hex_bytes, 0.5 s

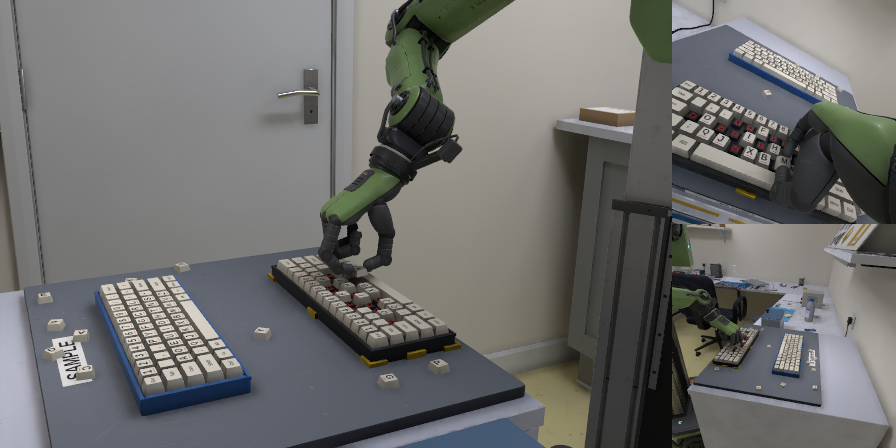R 29 321 878, 5 99 -11, -94 1 -34, 5, tips 18 31 106, 19 59 108, 6 44 68, -10 42 60. Base. Camera 364, 0 28 96, 100 -1 0

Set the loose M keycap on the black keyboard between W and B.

810804802800800800F848008008008008008008008008008008008007FF80080A
